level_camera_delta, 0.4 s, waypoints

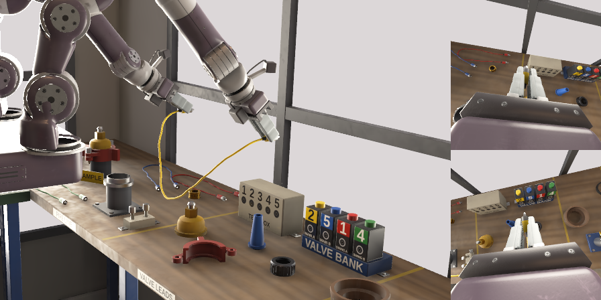R 110 295 1446, 53 76 37, 58 0 -81, 13. L -103 291 1764, 67 57 47, 57 0 -82, 13. Base. Camera 631, 1 23 97, 100 -3 0

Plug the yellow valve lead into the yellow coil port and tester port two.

R505502499500500501487 L505501499500500500487 B510500500
